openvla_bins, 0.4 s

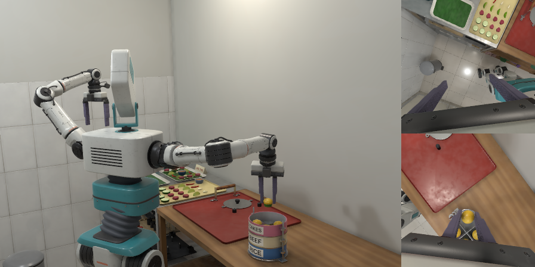R 281 276 1625, 7 95 32, 96 2 -28, 38. L -552 -54 2088, 3 99 17, 87 6 -49, 128. Base. Camera 1568, -3 -99 -17

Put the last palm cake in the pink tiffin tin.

125 142 103 129 125 127 77 128 128 128 128 128 128 255 128 128 128
